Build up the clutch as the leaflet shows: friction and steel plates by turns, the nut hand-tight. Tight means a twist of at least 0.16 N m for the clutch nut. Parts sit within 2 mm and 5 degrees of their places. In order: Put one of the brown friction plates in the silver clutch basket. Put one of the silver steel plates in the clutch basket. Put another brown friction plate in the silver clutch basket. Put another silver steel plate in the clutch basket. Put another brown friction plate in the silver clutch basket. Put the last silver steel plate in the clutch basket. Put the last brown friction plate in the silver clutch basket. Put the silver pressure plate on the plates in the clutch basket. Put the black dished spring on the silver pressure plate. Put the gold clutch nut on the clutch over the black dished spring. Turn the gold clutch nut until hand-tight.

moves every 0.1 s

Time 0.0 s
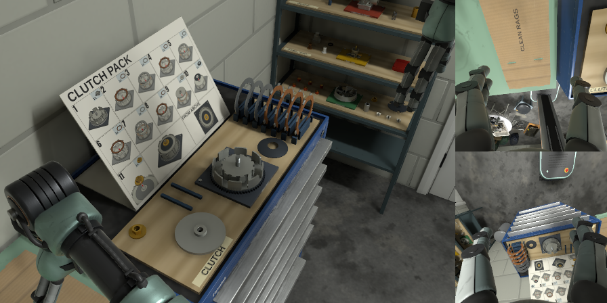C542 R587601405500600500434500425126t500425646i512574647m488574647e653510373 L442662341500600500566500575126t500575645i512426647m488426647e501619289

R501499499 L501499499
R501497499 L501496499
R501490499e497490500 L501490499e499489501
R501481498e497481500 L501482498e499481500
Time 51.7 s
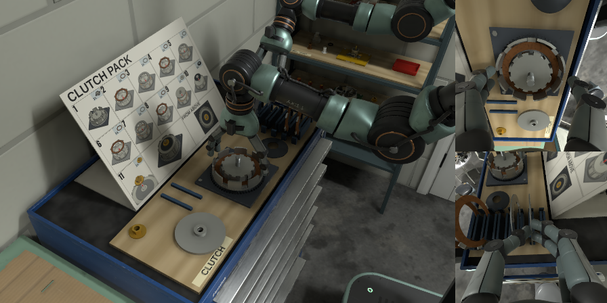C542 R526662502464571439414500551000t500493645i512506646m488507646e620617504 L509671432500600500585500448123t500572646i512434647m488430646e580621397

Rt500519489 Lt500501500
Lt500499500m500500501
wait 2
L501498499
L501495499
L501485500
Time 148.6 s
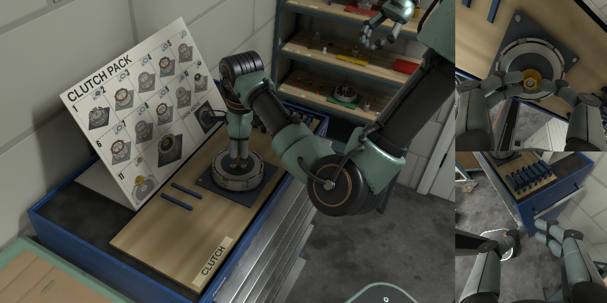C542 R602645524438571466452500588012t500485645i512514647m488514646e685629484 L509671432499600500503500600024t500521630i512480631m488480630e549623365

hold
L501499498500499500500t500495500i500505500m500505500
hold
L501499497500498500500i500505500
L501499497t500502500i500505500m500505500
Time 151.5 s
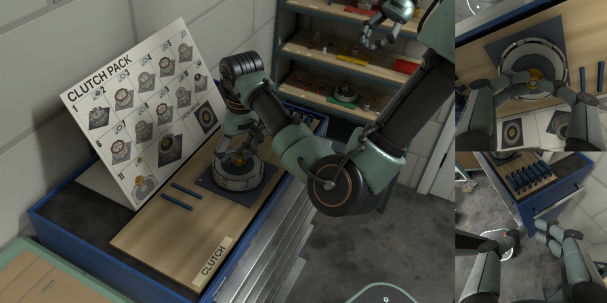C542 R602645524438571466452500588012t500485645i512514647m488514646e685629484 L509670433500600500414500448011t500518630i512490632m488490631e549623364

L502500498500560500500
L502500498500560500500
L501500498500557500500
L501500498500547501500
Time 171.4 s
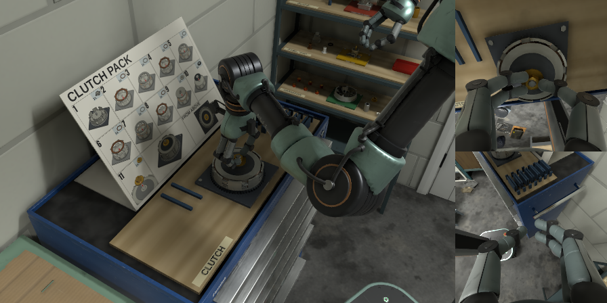C542 R602645524438571466452500588012t500485645i512514647m488514646e685629484 L508671432500600500569500572014t500520630i512489631m488488630e549622363

L501499499500510500500i500505500m500505500
L501499500500520500500i500499500m500505500
L501499501500536500500t500495498i500502498m500502499
L501499502500550500500t500487494i500508495m500506496
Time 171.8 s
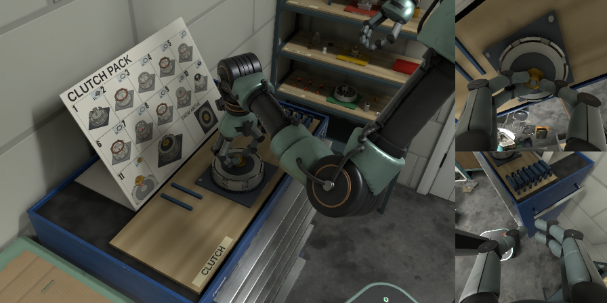C542 R602645524438571466452500588012t500485645i512514647m488514646e685629484 L508671432500600500591500542012t500519629i512489631m488491631e549622364

L500500502500557500500t500482490i500514492m500511493
L501500502500558500500t500481489i500517490m500514491
L501500502500558500500t500480488i500518489m500515490
L501500502500559500500
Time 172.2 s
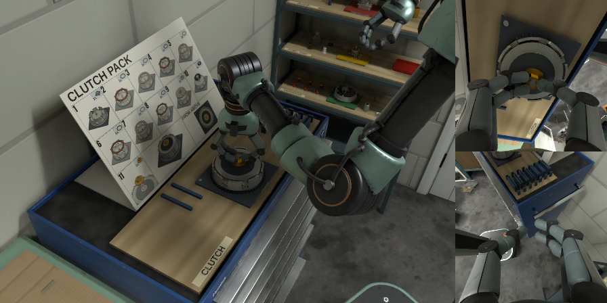C542 R602645524438571466452500588012t500485645i512514647m488514646e685629484 L508671432500600500592500461011t500518630i512489631m488491631e549623365

L502500502501560500500
L502500502501559500500
L503500502500560500500
L503500502500560500500
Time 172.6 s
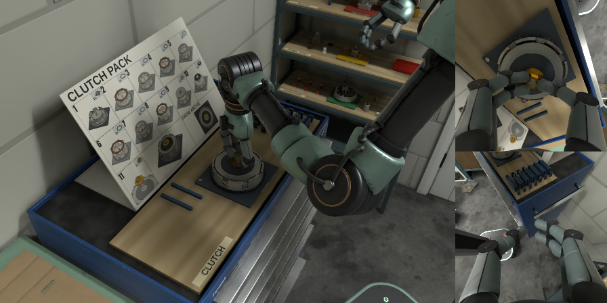C542 R602645524438571466452500588012t500485645i512514647m488514646e685629484 L508671432500600500531500405011t500518630i512489631m488491631e549623365

L504500501500559500500
L504500501500560500500
L504500500500559500500
L504500500500560500500
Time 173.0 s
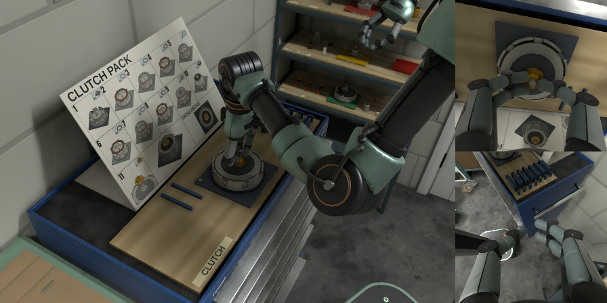C542 R602645524438571466452500588012t500485645i512514647m488514646e685629484 L508671433500600500450500414011t500518630i512489631m488491631e549623365

L504500499500559500500
L504500499500560500500
L504500498500560500500
L503500498500558500500
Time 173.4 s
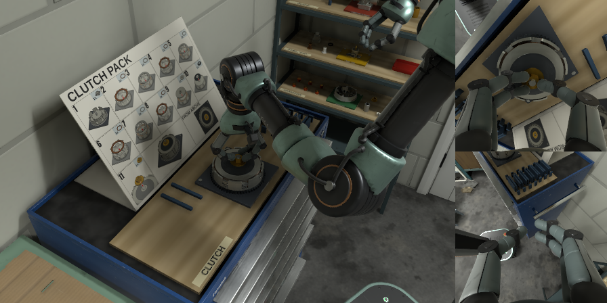C542 R602645524438571466452500588012t500485645i512514647m488514646e685629484 L509671432499600500402499481011t500518630i512489631m488491631e550623365

L503500498500558500500
L502500497500555500500
L502500497500544500500
L502500498500530500500
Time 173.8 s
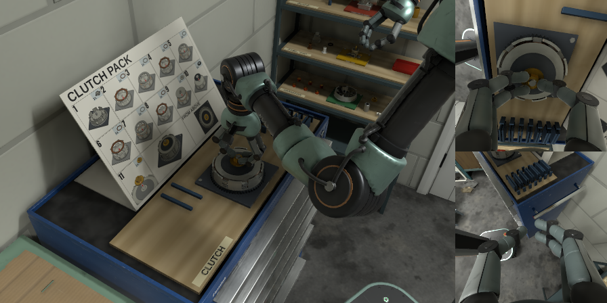C542 R602645524438571466452500588012t500485645i512514647m488514646e685629484 L509671432499600500413499549011t500518630i512489631m488491631e549623364

L502500498500515500500
hold
hold
L501500499t500485491i500515491m500512492
L500500499t500495498i500505498m500504498
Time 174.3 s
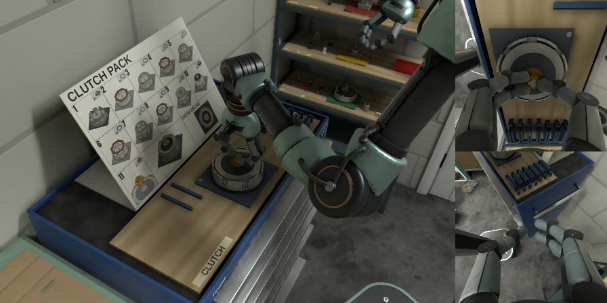C542 R602645524438571466452500588012t500485645i512514647m488514646e685629484 L509671432499600500417499556011t500518630i512489631m488491631e549623363

L499500500500495500500t500501500i500499500m500499500
L498500500500487500500t500502500i500498500m500498500
L498500500500474500500t500504500i500496500m500496500
L499500500500462500500t500505500i500495500m500496500
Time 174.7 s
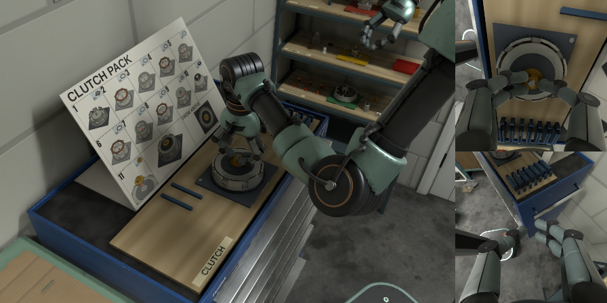C542 R603645524438571466452500588012t500485645i512514647m488514646e685629484 L509671432500600500408500539015t500520630i512487632m488488631e549623364

L500500499500452500500i500491499m500490499
L501499499500445500500t500501500i500492499m500491499
L501499499500443500500t500499500i500496499m500494500
L502498499501443500500m500499500
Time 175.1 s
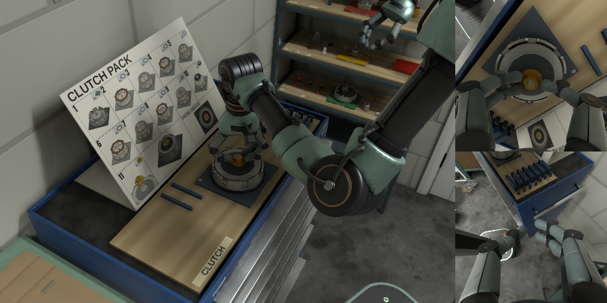C542 R602645524438571466452500588012t500485645i512514647m488514646e685629484 L508671432500600500405500467027t500523630i512479631m488479631e549623364

L502499499501442500500i500501500
L501499499500444500500t500499500
L501499499500446500500
L501499499500453500500
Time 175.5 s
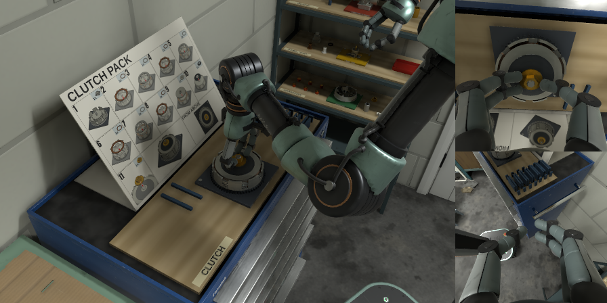C542 R602645524438571466452500588012t500485645i512514647m488514646e685629484 L509671432500600500458500409025t500521630i512479631m488480631e549623364

L501499499500465500500
L501499499500478500500
L501499500500489500500
hold
